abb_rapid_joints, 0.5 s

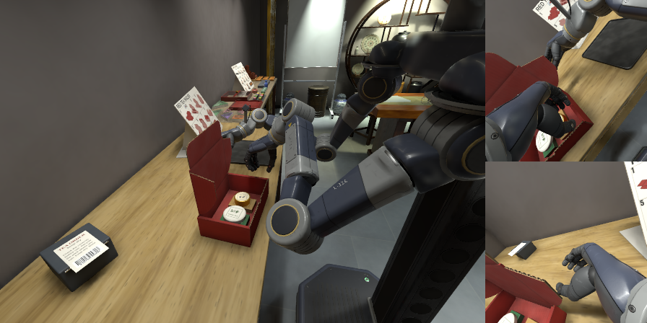R joints 30 31 -27 81 62 -61 20, 608 -116 925, 8 86 -50, 100 -9 0, 38, tips 15 21 124, 21 73 125, 4 73 125, -13 74 121, -27 76 109. L joints 6 53 -68 106 23 -97 54, 427 -61 924, 0 0 -100, -94 34 0, 31, tips 15 -24 124, 21 -69 125, 4 -70 125, -13 -70 121, -27 -72 109. Torso joints 550. Base. Camera 334 584 1317, 21 -84 -49, -97 -22 -4
T_ROB_R: MoveAbsJ [30.0,31.3,-27.5,80.8,62.4,-60.9,20.5], vmax, fine, tool0;
T_ROB_R: g_MoveTo 37.5;
T_ROB_R: Set_thumb [14.6,20.6,124.1];
T_ROB_R: Set_index [21.1,73.1,125.4];
T_ROB_R: Set_middle [3.9,73.2,125.2];
T_ROB_R: Set_ring [-12.5,73.8,121.3];
T_ROB_R: Set_little [-27.3,76.0,109.0];
T_ROB_L: MoveAbsJ [6.4,53.4,-68.0,106.3,23.3,-97.4,53.9], vmax, fine, tool0;
T_ROB_L: g_MoveTo 30.7;
T_ROB_L: Set_thumb [15.0,-24.0,124.4];
T_ROB_L: Set_index [21.0,-69.5,125.0];
T_ROB_L: Set_middle [3.8,-69.9,125.0];
T_ROB_L: Set_ring [-13.0,-70.2,121.2];
T_ROB_L: Set_little [-27.2,-72.4,109.5];
Set_torso [549.8];
Set_base [0.0,0.0,0.0];

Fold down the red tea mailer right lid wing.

T_ROB_R: MoveAbsJ [29.9,31.3,-27.5,80.8,62.3,-60.8,20.7], vmax, fine, tool0;
T_ROB_R: g_MoveTo 37.6;
T_ROB_R: Set_thumb [14.7,20.8,124.2];
T_ROB_R: Set_index [21.1,72.7,125.6];
T_ROB_R: Set_little [-27.4,76.2,109.0];
T_ROB_L: MoveAbsJ [6.8,53.0,-68.2,106.4,23.2,-97.2,53.7], vmax, fine, tool0;
T_ROB_L: g_MoveTo 30.6;
T_ROB_L: Set_thumb [15.1,-24.6,123.7];
T_ROB_L: Set_index [21.0,-69.7,125.0];
T_ROB_L: Set_little [-27.2,-72.2,109.4];
